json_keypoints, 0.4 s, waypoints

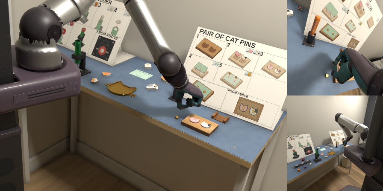R 547 -157 36, 4 -1 -100, 99 -14 4, 0, tips 17 38 106, 19 53 108, 7 43 72, -10 40 65, -21 40 58. Base. Camera -332 -904 675, 59 66 -47, 78 -61 11
{"arm": {"points": [543.2, -156.3, 155.5, 537.5, -155.6, 35.2, 557.3, -158.5, 35.9], "thumb": [17.2, 38.2, 106.1], "index": [19.0, 52.8, 107.6], "middle": [6.6, 43.3, 72.2], "ring": [-9.7, 40.4, 64.6], "little": [-21.4, 39.6, 58.2]}, "base": [0.0, 0.0, 0.000]}

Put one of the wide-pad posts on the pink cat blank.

{"arm": {"points": [540.9, -210.1, 141.5, 535.2, -210.0, 21.2, 555.4, -212.9, 22.0], "thumb": [16.9, 39.3, 106.7], "index": [18.8, 52.7, 107.9], "middle": [6.5, 43.3, 72.1], "ring": [-9.7, 40.4, 64.9], "little": [-21.2, 39.7, 58.2]}, "base": [-0.2, 0.4, 0.000]}
